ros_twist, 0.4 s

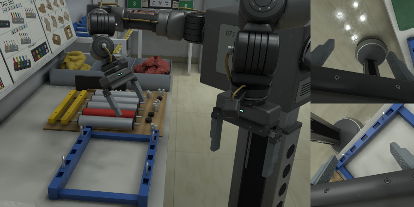R 415 -233 225, -18 49 -85, 98 18 -11, 110. L 565 287 332, 0 0 -100, 0 -100 0, 110. Base. Camera 1097 598 691, -64 -66 -39, -73 68 3

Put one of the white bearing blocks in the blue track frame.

right_twist: {linear: {x: -0.053, y: -0.290, z: -0.126}, angular: {x: 0.01, y: 0.81, z: -1.68}}
right_gripper: {position: 0.110}
left_twist: {linear: {x: 0.000, y: 0.000, z: 0.000}, angular: {x: 0.00, y: 0.00, z: 0.00}}
left_gripper: {position: 0.110}
cmd_vel: {linear: {x: 0.000, y: 0.000}, angular: {z: 0.000}}
